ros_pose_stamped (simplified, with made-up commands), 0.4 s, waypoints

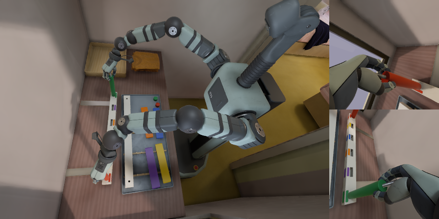R 655 -253 1002, 0 0 -100, 73 69 1, 21, tips 12 22 104, 20 56 105, 5 55 105, -9 35 48. L 665 275 1004, 0 1 -100, -51 -86 -1, 21, tips 13 -20 104, 21 -53 105, 6 -55 105, -9 -35 47. Base. Camera 546 391 1727, -22 -49 -84, -98 11 19
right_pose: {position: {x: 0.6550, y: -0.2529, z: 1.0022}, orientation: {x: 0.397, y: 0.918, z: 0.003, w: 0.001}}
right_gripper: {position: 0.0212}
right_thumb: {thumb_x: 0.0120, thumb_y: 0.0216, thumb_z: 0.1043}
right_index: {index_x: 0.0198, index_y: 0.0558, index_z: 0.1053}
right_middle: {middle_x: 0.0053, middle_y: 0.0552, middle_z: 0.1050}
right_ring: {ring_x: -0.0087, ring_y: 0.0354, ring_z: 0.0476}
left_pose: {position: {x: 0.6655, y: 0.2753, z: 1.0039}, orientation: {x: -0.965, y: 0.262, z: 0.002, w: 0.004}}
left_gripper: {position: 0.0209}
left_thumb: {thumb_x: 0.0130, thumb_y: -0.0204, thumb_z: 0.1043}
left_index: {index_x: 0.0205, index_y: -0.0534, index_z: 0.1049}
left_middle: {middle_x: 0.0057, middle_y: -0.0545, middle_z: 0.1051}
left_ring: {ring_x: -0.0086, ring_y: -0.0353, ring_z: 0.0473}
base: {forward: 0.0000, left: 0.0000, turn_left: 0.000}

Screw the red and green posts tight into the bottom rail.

right_pose: {position: {x: 0.6548, y: -0.2521, z: 1.0020}, orientation: {x: 0.730, y: 0.683, z: 0.000, w: -0.003}}
right_gripper: {position: 0.0064}
right_thumb: {thumb_x: 0.0138, thumb_y: 0.0415, thumb_z: 0.0983}
right_index: {index_x: 0.0183, index_y: 0.0455, index_z: 0.1023}
right_middle: {middle_x: 0.0046, middle_y: 0.0475, middle_z: 0.1015}
right_ring: {ring_x: -0.0087, ring_y: 0.0364, ring_z: 0.0465}
left_pose: {position: {x: 0.6639, y: 0.2751, z: 1.0033}, orientation: {x: -0.782, y: 0.624, z: -0.001, w: 0.002}}
left_gripper: {position: 0.0069}
left_thumb: {thumb_x: 0.0133, thumb_y: -0.0392, thumb_z: 0.0992}
left_index: {index_x: 0.0187, index_y: -0.0445, index_z: 0.1019}
left_middle: {middle_x: 0.0051, middle_y: -0.0447, middle_z: 0.1011}
left_ring: {ring_x: -0.0091, ring_y: -0.0356, ring_z: 0.0469}
base: {forward: -0.0003, left: 0.0004, turn_left: 0.000}
